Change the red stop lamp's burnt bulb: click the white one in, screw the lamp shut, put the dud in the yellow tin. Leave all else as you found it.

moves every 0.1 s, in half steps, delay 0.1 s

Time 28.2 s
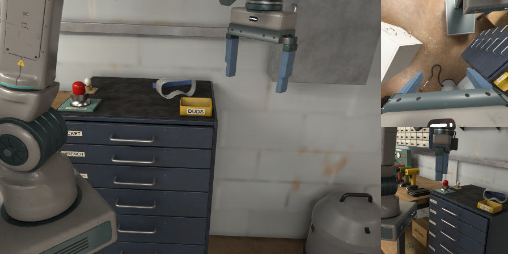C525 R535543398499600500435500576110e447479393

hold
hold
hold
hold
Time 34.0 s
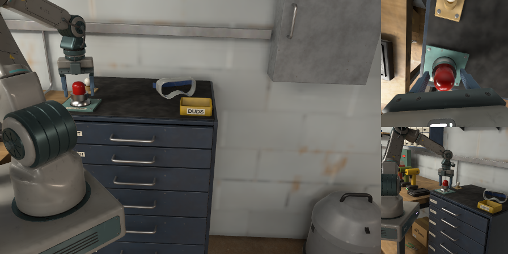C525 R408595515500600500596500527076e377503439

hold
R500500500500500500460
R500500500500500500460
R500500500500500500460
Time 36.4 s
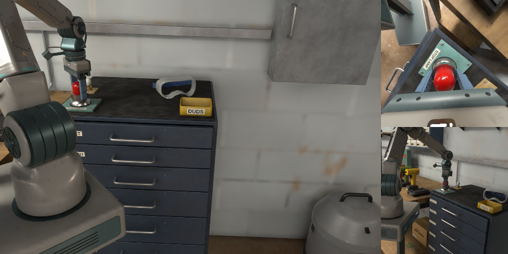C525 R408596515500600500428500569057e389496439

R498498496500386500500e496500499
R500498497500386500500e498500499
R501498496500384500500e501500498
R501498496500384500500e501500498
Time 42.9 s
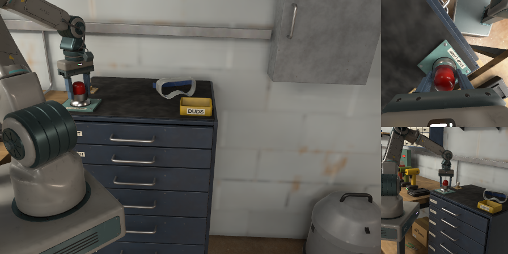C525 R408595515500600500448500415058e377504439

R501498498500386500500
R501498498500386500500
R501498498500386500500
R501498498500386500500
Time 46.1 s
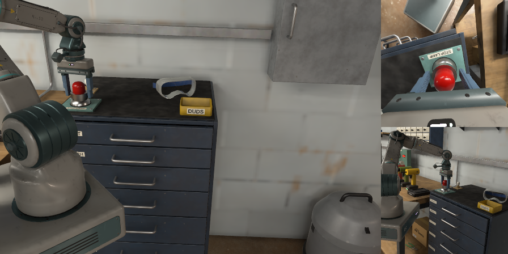C525 R408595515500600500405500530073e365515440

R501500498500610500500
R498500499500594500500
R500500500499572502500
R502500501500542500500
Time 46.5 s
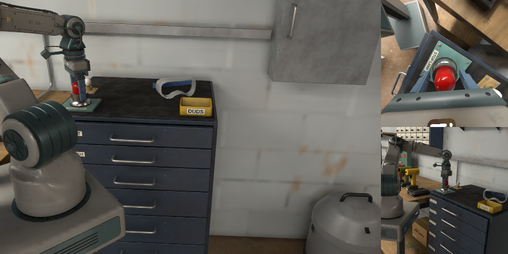C525 R408595514501600500448500586073e359524442

hold
hold
R501500498500498500460
R501500498500500500460
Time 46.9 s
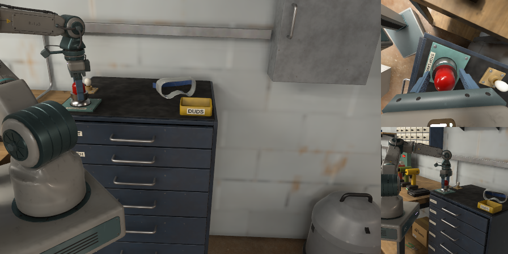C525 R408595515501600500459500591073e358526443

R501500498500500500460
R501500498500500500490
R501500498500494500490
R501500498500474500490e503494500
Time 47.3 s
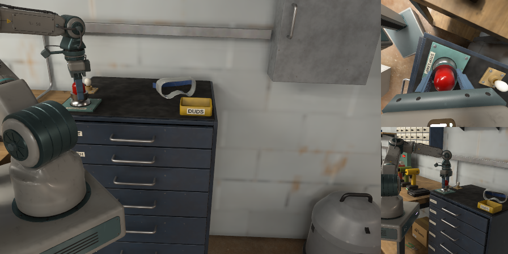C525 R408595515501600500459500591058e358526443

R501498498499446502500
R501498498500418500500
R501498498500398500500
R501498498499388502500e528458491
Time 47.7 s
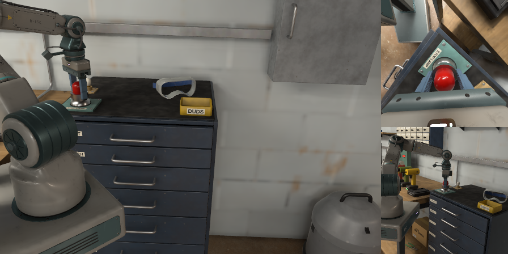C525 R408595515500600500424500565058e360522442

R501496498500386500500
R501496498500386500500
R501496498500386500500
R501496498500386500500
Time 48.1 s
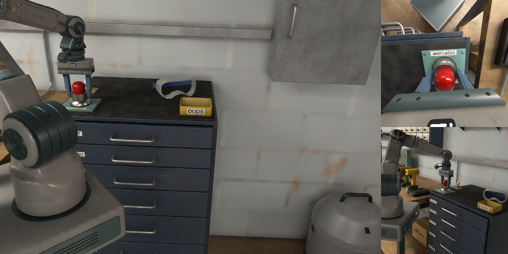C525 R408595515500600500401500489058e366513440

R501496498498386499500
R501496498498386499500
R501494498500386500500
R501494498500386500500
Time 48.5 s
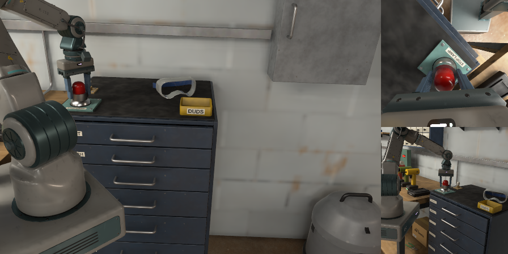C525 R408595515500600500440500420058e375504439

R501494498500386500500
R501494498500388500500
R501492498500388500500
R501492498500386500500
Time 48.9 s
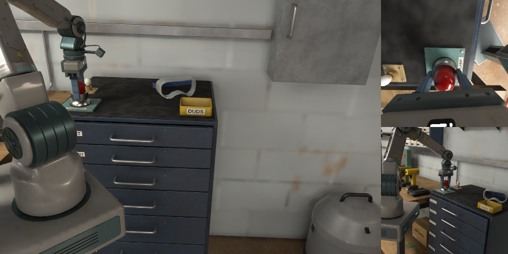C525 R408595515500600500517500401058e385498439

R501492498500388500500
R501492498500406500500
R500494497500428500500
R498500499500458500500
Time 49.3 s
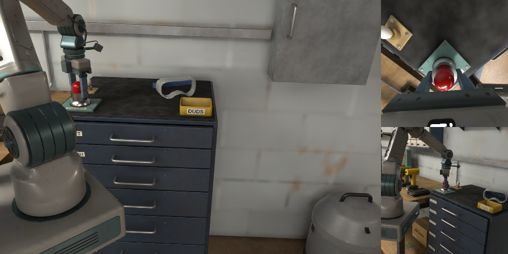C525 R408594515500600500578500437058e393494439

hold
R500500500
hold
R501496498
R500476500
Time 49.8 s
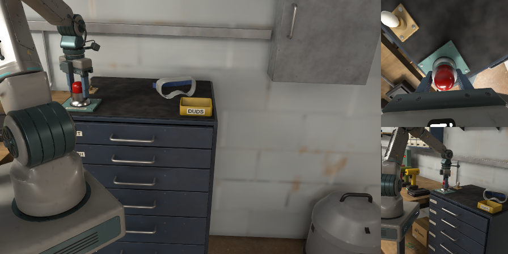C525 R408594515500600500585500448058e395493439

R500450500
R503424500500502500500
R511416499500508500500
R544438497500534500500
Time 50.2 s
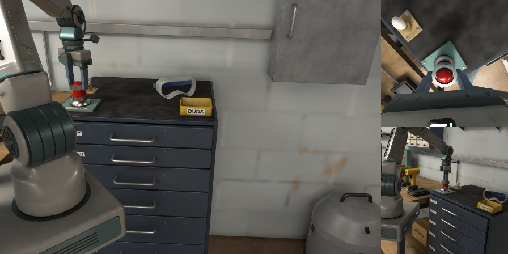C525 R408585515500600500585500447059e396490435

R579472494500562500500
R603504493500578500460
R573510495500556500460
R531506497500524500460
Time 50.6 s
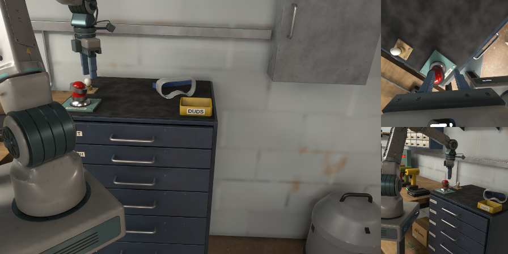C525 R422577514500600500560500420046e399489434

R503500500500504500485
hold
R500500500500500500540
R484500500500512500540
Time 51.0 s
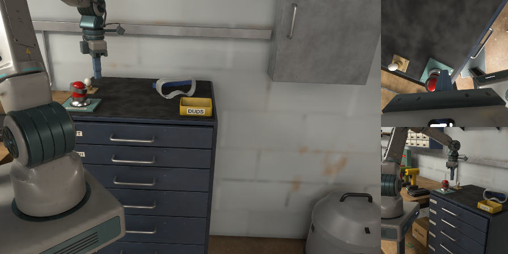C525 R426578513500600500551500414000e399489435

R460502501500528500540
R431506506500548500540
R408510509500564500528
R423524507500556500500
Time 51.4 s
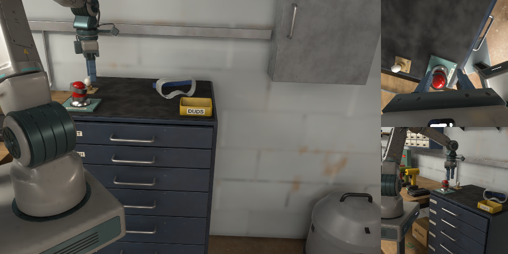C525 R419579514500600500533500406076e395491434

R458542502500532500500
R489546501
R500538500
R500522500
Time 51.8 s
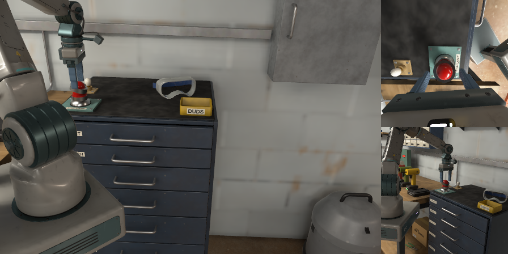C525 R408586515500600500507500400074e386495435

R501510498500500500460
R501502498500500500460
R501500498500500500490
R500500500500500500490
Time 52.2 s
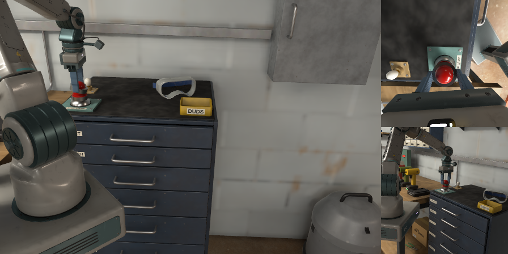C525 R408589515500600500507500400058e385496436

R500500500500500500490
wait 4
R500474500
R501448498
R510424498
R524420499500504500500
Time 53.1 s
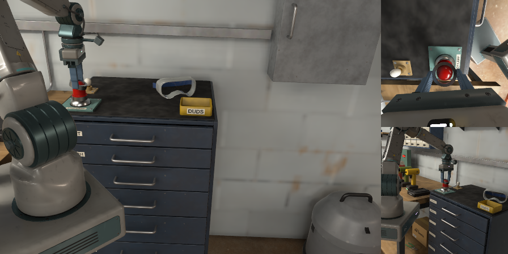C525 R408584515500600500507500400058e386495435

R559450496500510500500
R593490493500516500500
R612518492500518500500
R612530492500518500500
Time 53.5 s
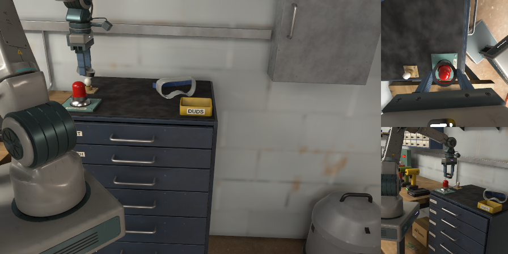C525 R419574514500600501501501400058e392492433

R590554493498518499500
R566578494498520499500
R535594498500516500500
R511594499501512498500
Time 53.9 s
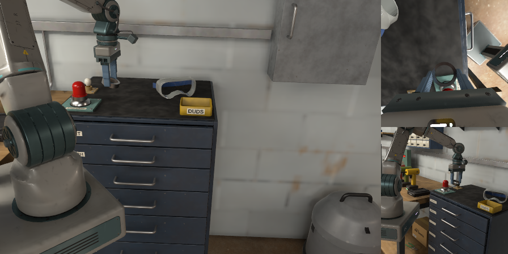C525 R438584513500600500487500401058e396495442

R501578498501508498500
R498558499
R500536500
R501524498
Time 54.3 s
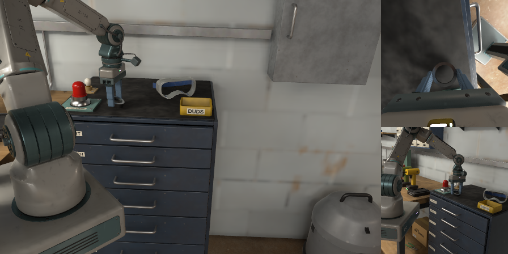C525 R439601513500600500481500402058e394500450

hold
hold
hold
R500506500497500500517
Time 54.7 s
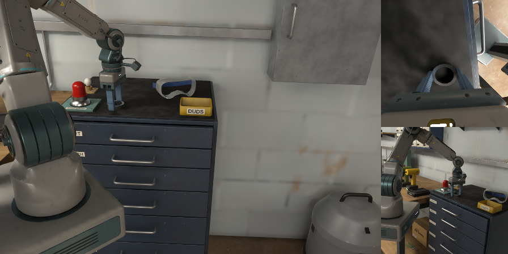C525 R440603513501600501481501402057e394501451

hold
hold
R500500500499500502500
R500488500
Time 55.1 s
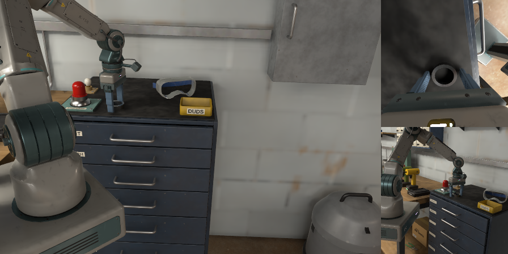C525 R440604513500600500481500402075e394501451

R500468500
R497438500
R496414499
R479410501500508500497
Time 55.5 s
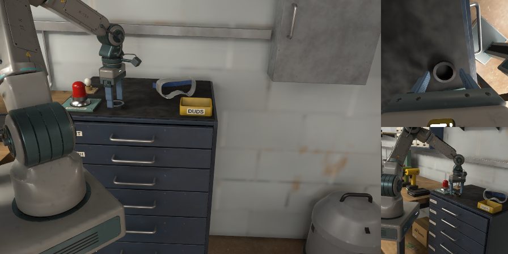C525 R440598513500600500481500402074e394499448

R452426502500520500500
R424448505500530500497
R413466507500534500500
R410476507500536500497
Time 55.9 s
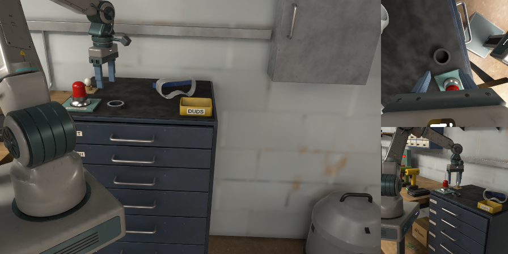C525 R431582513500600500469500405070e391495440

R411482505500536500500
R422504504499532502496
R443538503499524502500
R468558502499514502500
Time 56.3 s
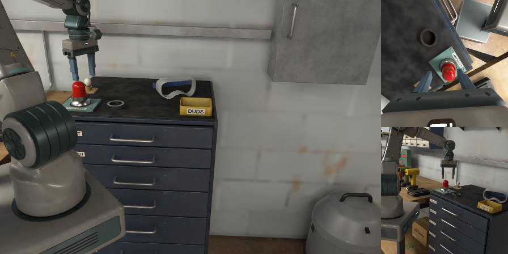C525 R413579514500600500447501415063e381498435

R486558502
R498546499
R503534500
R501520498
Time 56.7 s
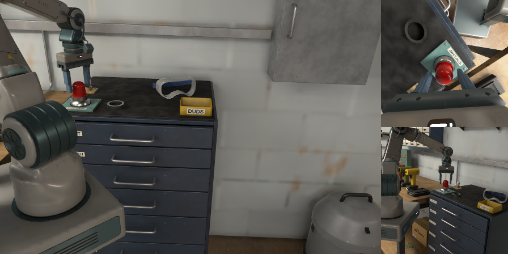C525 R408590515500600500442500419063e377502438

hold
hold
hold
R500500500500500500477
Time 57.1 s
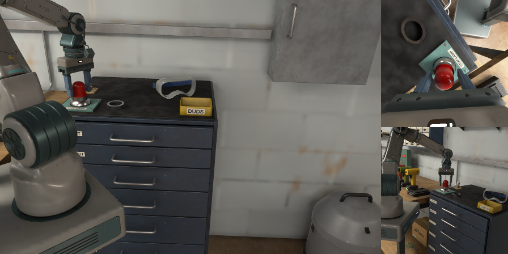C525 R408593514500600500442500419063e377503438

hold
hold
hold
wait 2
R500484500
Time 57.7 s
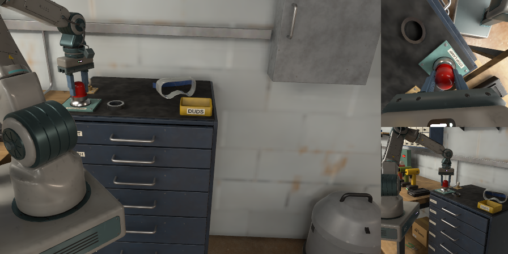C525 R408593515500600500442500419042e377503438

R502466501
R505440504
R515426507
R544448525
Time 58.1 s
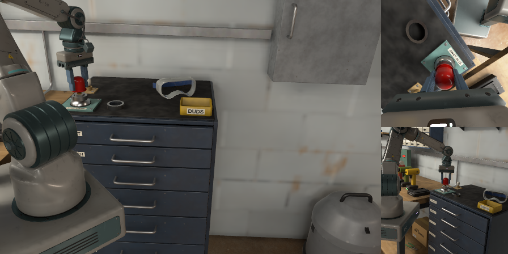C525 R409586515500600500442500419042e378501437

R576482543
R593510557
R596520556
R591534553
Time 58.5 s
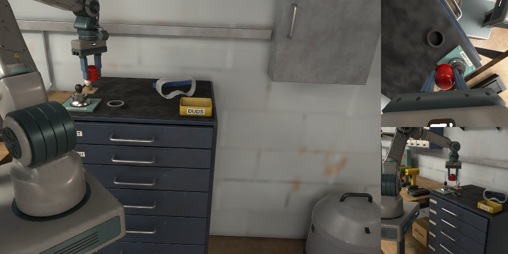C525 R422580523500600500442499419042e385502445

R582546548
R553566533
R524576514
R504570501
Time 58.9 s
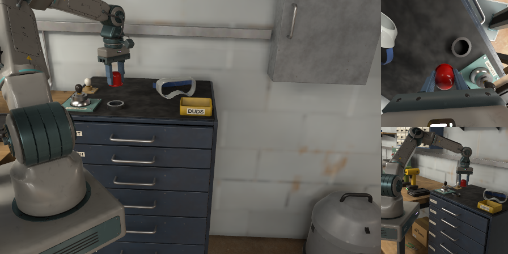C525 R438590532499600499442499419042e393510460

R500552500
R501534498
R501522498
R500510500
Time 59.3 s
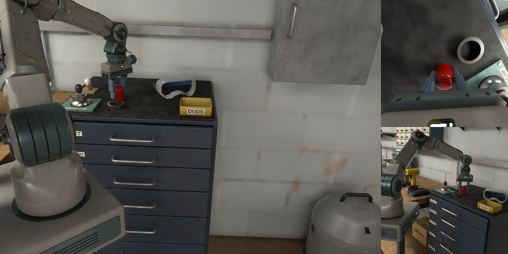C525 R438602533500600500442499419042e392514464

hold
hold
R500500500500500500520
hold
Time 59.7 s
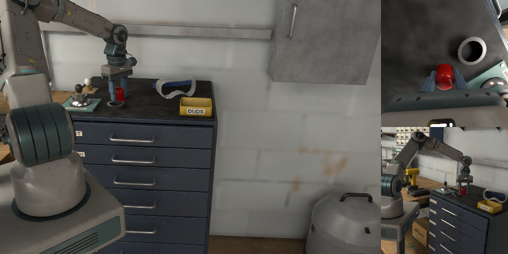C525 R438603533500600500442500419042e392515464

hold
hold
R500488500
R500464500
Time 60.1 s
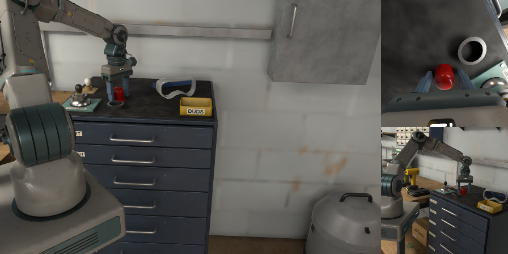C525 R438603533500600500442500419062e392515464

R494436495
R483414489501500498497
R460418476500500500493
R432440461
